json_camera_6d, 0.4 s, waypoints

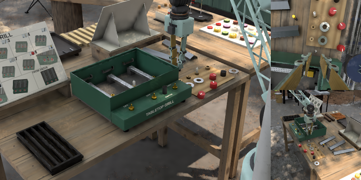R 207 -134 1954, 1 86 50, 65 38 -66, 33. Base. Camera 1043, -2 -86 -51
{"arm": {"position": [0.207, -0.134, 1.954], "rotation": [0.762, -0.332, 0.557, 0.648, 0.377, -0.662], "gripper": 0.033}, "base": [0.000, 0.000, 0.000]}

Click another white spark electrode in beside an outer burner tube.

{"arm": {"position": [0.209, -0.035, 2.014], "rotation": [0.758, -0.345, 0.553, 0.652, 0.382, -0.655], "gripper": 0.033}, "base": [0.000, 0.000, 0.000]}
